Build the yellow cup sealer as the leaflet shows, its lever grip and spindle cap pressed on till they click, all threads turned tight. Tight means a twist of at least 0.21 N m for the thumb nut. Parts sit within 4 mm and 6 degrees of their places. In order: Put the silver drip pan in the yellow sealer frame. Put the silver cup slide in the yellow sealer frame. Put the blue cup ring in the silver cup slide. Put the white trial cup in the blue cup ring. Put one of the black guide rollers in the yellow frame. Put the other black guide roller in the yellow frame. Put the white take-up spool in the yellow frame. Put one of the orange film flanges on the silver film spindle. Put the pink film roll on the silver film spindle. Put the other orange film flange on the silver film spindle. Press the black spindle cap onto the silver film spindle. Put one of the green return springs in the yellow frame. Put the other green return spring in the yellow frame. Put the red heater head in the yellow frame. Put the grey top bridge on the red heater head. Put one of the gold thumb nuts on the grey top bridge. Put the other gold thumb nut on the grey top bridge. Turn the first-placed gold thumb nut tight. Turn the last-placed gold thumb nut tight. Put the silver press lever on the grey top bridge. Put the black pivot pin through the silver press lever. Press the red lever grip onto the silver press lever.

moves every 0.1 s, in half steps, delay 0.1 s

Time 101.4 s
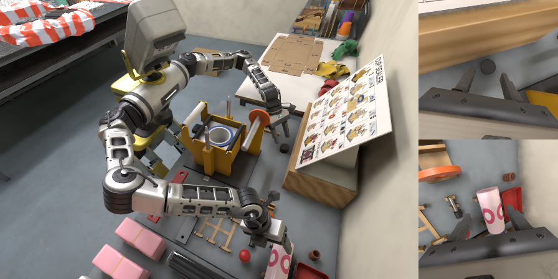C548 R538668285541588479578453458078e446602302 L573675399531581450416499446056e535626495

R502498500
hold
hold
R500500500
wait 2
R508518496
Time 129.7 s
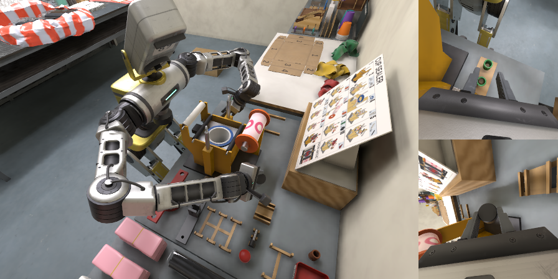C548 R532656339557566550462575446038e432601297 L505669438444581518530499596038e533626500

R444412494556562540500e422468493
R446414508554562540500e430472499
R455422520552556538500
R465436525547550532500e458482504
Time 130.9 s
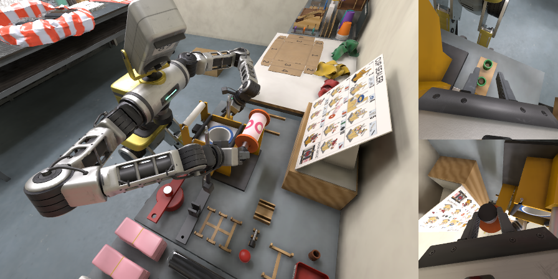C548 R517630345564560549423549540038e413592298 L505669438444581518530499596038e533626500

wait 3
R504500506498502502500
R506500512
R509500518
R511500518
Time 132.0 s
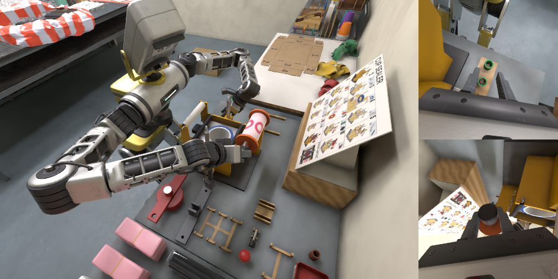C548 R519630348563562546423549540039e417589299 L505668438444581518530499596038e533626500

hold
hold
hold
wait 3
R500496506
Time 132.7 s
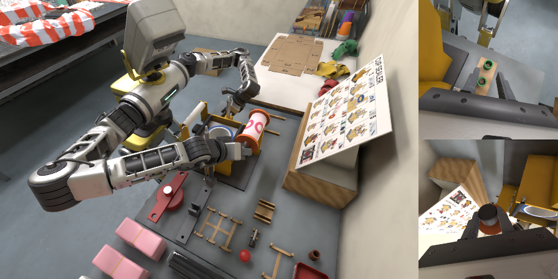C548 R519630348563563546423549540038e417588299 L505668438444581518530499596038e533626500

R494496490504498498500
R489496482498502500500
R485496479490506504500
R487496481482512509500e494476510 L498498496
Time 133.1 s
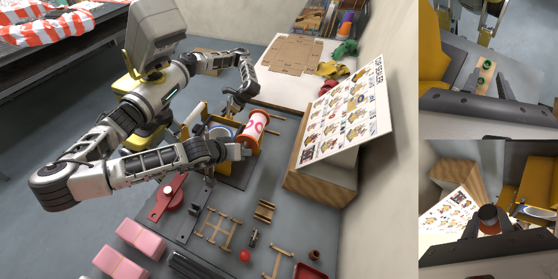C548 R518630346563564543423550540038e415589299 L505668438444581518529499596038e533626500

R496500492475516513500e511466514 L500500498
R500498498475516513500e519466515
R500498500480512509500 L500500502
R500500500490508506500
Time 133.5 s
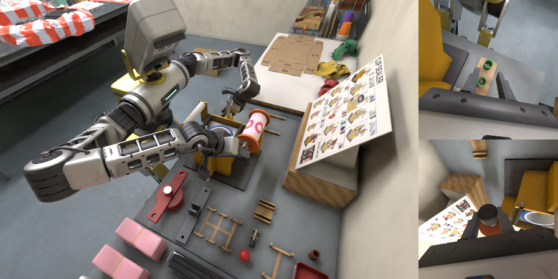C548 R517630345561575525423550540038e418582302 L505669438444581518530499596038e533626500

hold
R500500498500500500500
hold
hold
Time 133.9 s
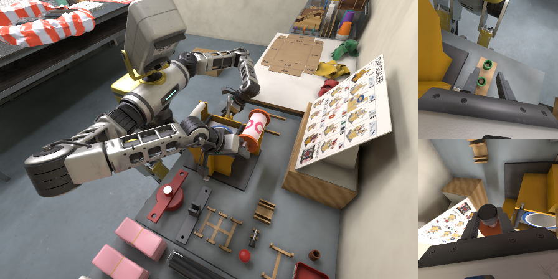C548 R517630345561576523423550540038e418581302 L505668438444581518530499596038e533626500

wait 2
R502500508502498500500
R505500516
R509500520502498498500
R511500520
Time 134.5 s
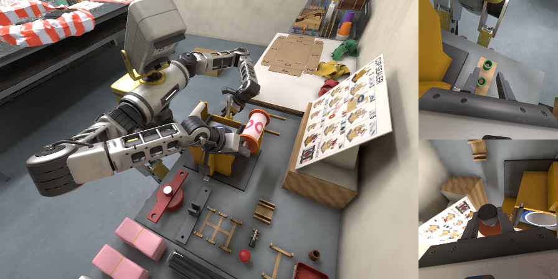C548 R518630347561575525423549540038e420581303 L505668438444581518530499596038e533626500

R511500522
R511500524
R507500516
hold
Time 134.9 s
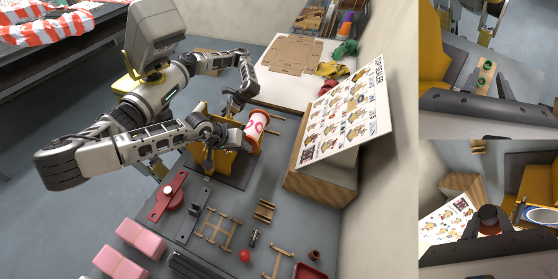C548 R520630351561575525423550540038e423578304 L505668438444581518530499596038e533626500

L500500500
hold
R500500502
R502500506
R506500512
R509500518
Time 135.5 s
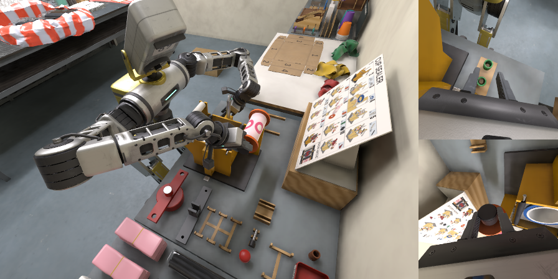C548 R520630351561575524423550540038e424578305 L505668438444581518530499596038e533626500

R511500522
R511500524
hold
hold
R507500516
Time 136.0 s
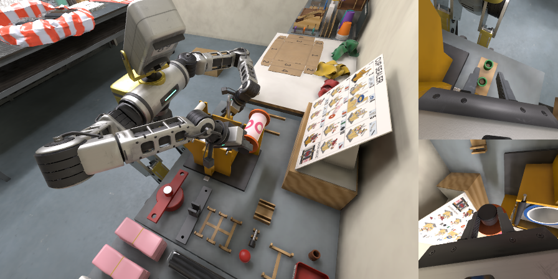C548 R520630352561576523423550540038e425577305 L505668437444581518530499596038e533626500

R502500508
R500500502
R498500498
R498500498
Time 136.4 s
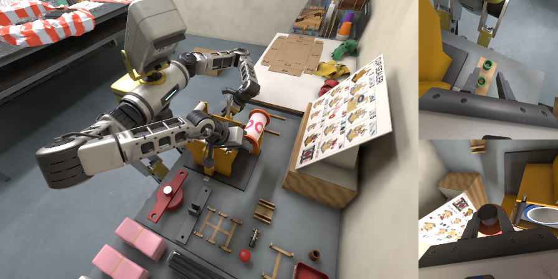C548 R520630352561576524423550540038e424578304 L505669438444581518529499596038e533626500

R496500496
L500500498
hold
hold
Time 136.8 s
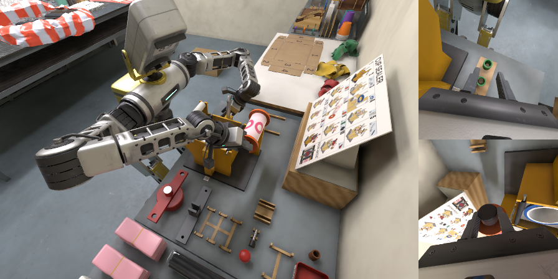C548 R520630352561575525423550540038e424579304 L505669438444581518529499596038e533626500

hold
R496500496500500502518
L498500502
R498500498
L500500500
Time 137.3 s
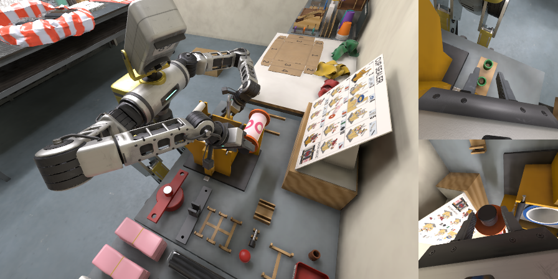C548 R520630351561576525423549540056e423579304 L505669438444581518530499596038e532626500

R494490496e490494500 L494508500
R478472491 L482524505
R467466487498498500500 L472536507498500500500
R467474485 L468540507
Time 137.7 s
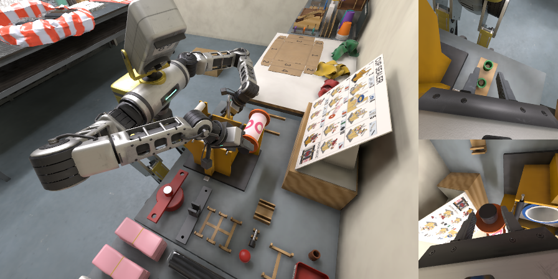C548 R517626350561575525423549540056e418579303 L503672439444581518530499596038e532627501

R465492483492492504500 L472538507
R457512482484484511500 L478530507
R445530476475476515500 L488518504
R429546471467468521500 L494508502
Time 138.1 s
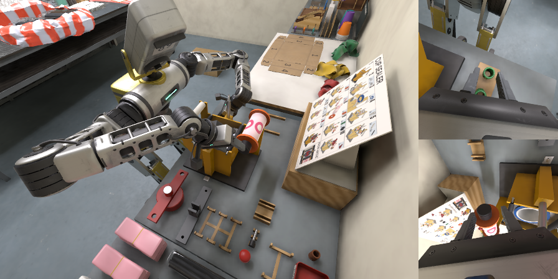C548 R508626346555580523417548529056e413582302 L497679440444581517530500596038e530630502

R419560467463460528500
R415568468463454532500
R415576472465450533500
R419578475469448535500e502524490
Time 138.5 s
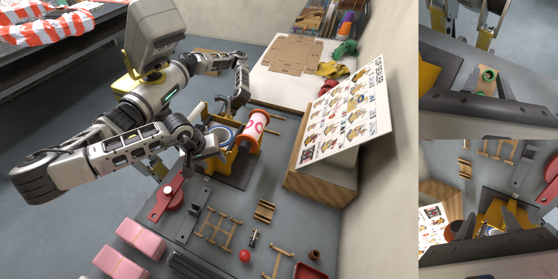C548 R491639339532594513406533490056e409587300 L497680440444581517530500596038e530630502

R427574477473450535492e512526490
R437564481479456531500
R449550484487466525500e508522492
R464536490491476518500e508522492
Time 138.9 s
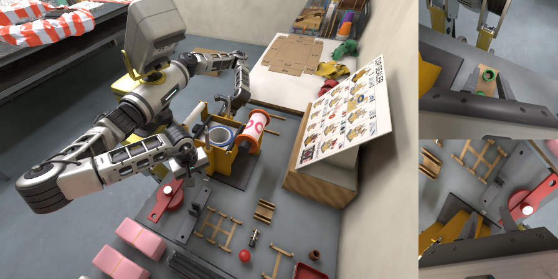C548 R476654335506600503411507454048e410592298 L497680440444581517530500596038e530630502

R478522493494486510500e504514496 L500500500500500500462
R490508498498494504500
L500500500
hold
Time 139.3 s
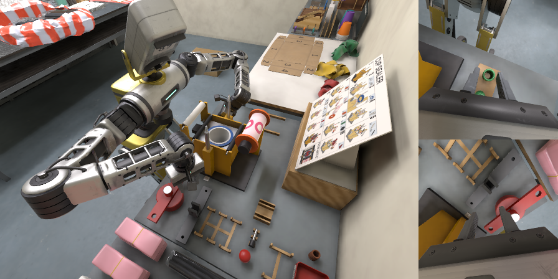C548 R472658334499600500416499446048e411594297 L497679440444581517530500596038e530630503

hold
hold
hold
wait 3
L500476500
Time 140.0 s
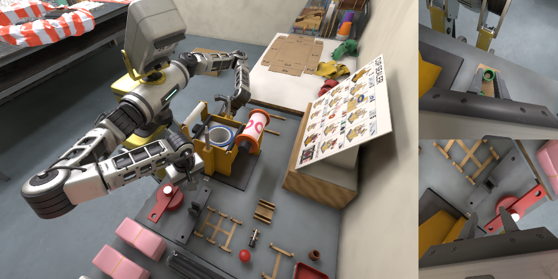C548 R472657334499600500416500446048e411594297 L497680440444581517530500596024e530630502

L500450500
L500430498500494500500
L500420494500488500500e502464508
L501410488500482498500e504458502
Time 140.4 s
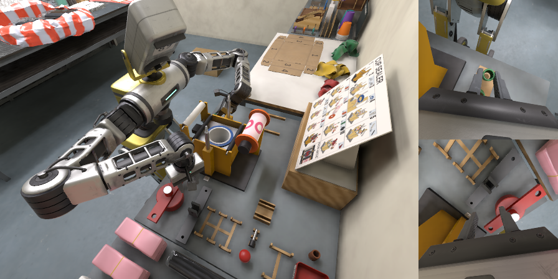C548 R472657334499600500416500446048e411594297 L497668440444581515527500596024e531625503

L503404482500480498500e506462498
L503400476500478498500e509464486
L503400470500478500500e513458477
L500402462500480500500
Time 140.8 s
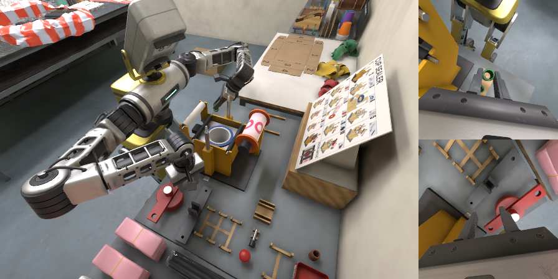C548 R472657334499600500416500446048e411594297 L498650436444583508514500599024e532619503

L500404452500480500500
L498412442500480500500
L495420432500482502500
L493428424500482502500e517456431
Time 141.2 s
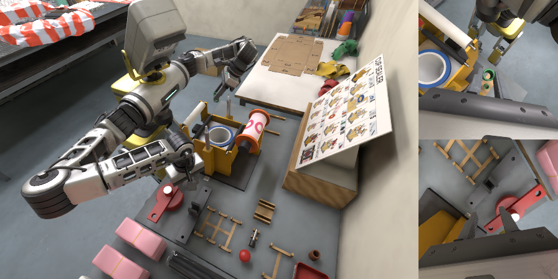C548 R472657334499600500416500446048e411594297 L498630426444583500499500600024e536610494

L490436416498482500500e511450427
L486448408498482500500e507454422
L486458405500484502500e503460418
L484464401498484502500
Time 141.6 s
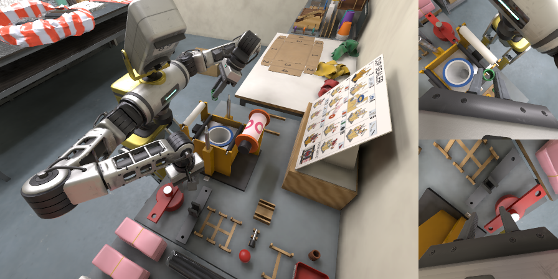C548 R472657334499600500416499446048e411594297 L495615406444582492485500599024e539598473

L484470399498484500500
L482476397498484500500
L482480397498484502500e483474419
L482486401498484502500e479476427
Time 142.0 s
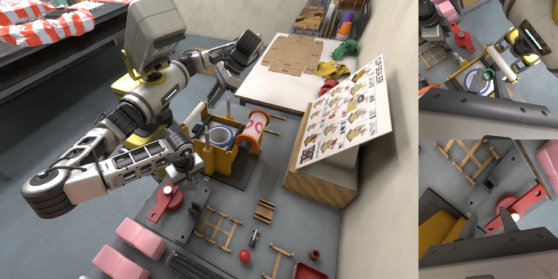C548 R472657334499600500416499446048e411594297 L492609385445582485474500596024e537592455

L482492409498484502500e477480433
L485498429498486502500
L492502452498488502500
L497502476
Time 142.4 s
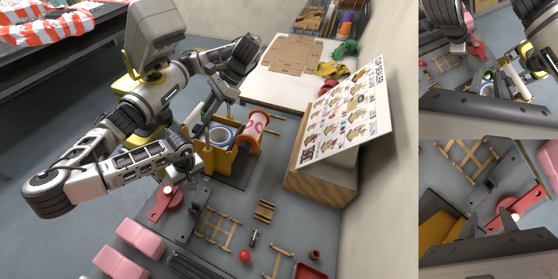C548 R472657334499600500416500446048e411594297 L488607367445581479464499593024e533589444

hold
hold
hold
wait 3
L502510500500498500500
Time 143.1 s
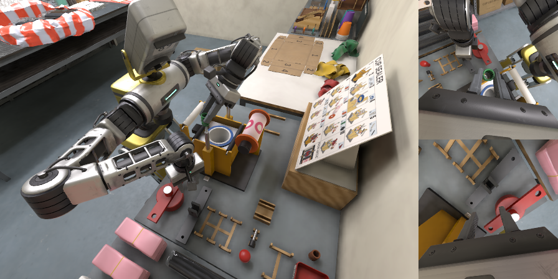C548 R472657334499600500416500446048e411594297 L488608365445581478462500592024e533589443

L502522500
L502530502
L500534500
L500532500
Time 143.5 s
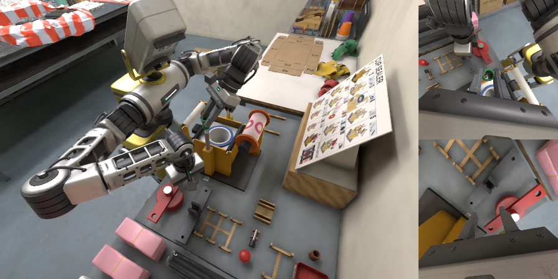C548 R472657334499600500416500446048e411594297 L488613365446581477461500592024e534593444

L500530500e504508504
L500532500
L500540500
L500560500
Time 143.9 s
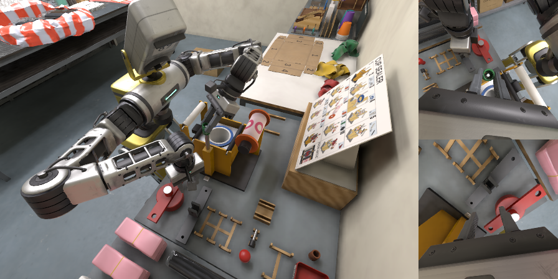C548 R472657334500600500416500446048e411594297 L488621365446581477461500592024e535596445

L500574500
L500572500e508530506
L500560500
L500542500
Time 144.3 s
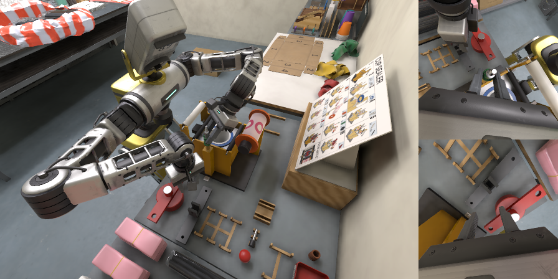C548 R472658334499600500416500446048e411594297 L488635365446581477461500592024e537603446

L500530502
hold
L500504500
hold
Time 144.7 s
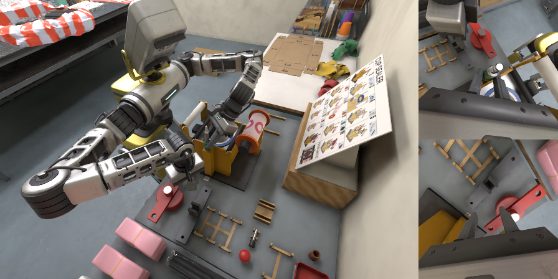C548 R472657334500600500416500446048e411594297 L488639365446581477461500592024e538605447

hold
L500502500502500500516
hold
L500500500500500500500
hold
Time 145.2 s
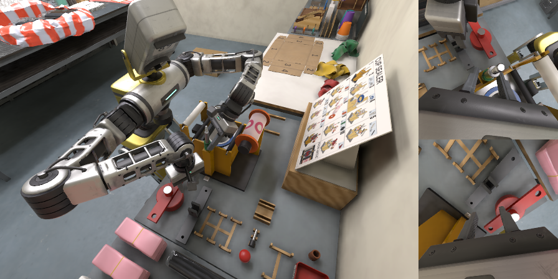C548 R472657334499600500416500446048e411594297 L488639365446581478461499592040e538605446

L508488502
L520470507
L531452517
L533444529500502500500
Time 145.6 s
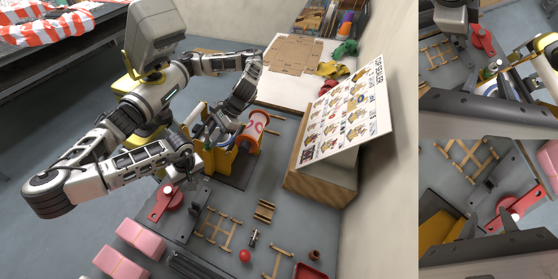C548 R472657334499600500416500446048e411594297 L492634367446581478461499592040e538603449

L526446547500504500500e504474538
L515454569500508500500
R500500500 L504462590500510498500
L496472600500510498500
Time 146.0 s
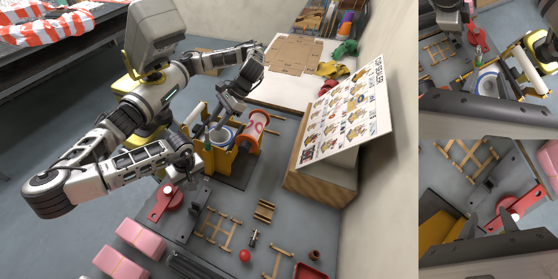C548 R472658334499600500416500446048e411594297 L496624378445581479465500594040e539600456

L492480606502510500500e502498584
L491490608502512500500e498504588
L493500608502512500500e494512590
L497514608500512502500e488522593
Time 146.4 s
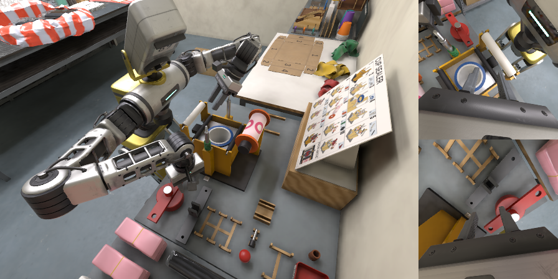C548 R472657334500600500416500446048e411594297 L494621404445582484473500596040e539600479

L504528602500514502500
L514544593502514500500
L523562579502514500497
L533576565502514500500
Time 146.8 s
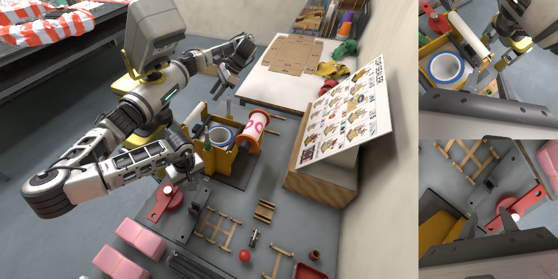C548 R472658334500600500416500446048e411594297 L496628422443581489481500598040e536606493

L540584550502512500500
L546590538500512500500
L547592532500510500500e483526527
L547592528500510500500
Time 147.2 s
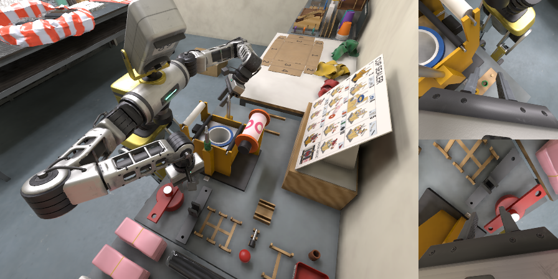C548 R472658334500600500416500446048e411594297 L505649433441581495491500600037e530617506

L543584522500508500500
L535570517500506500500
L522546511500504498500
L510520504
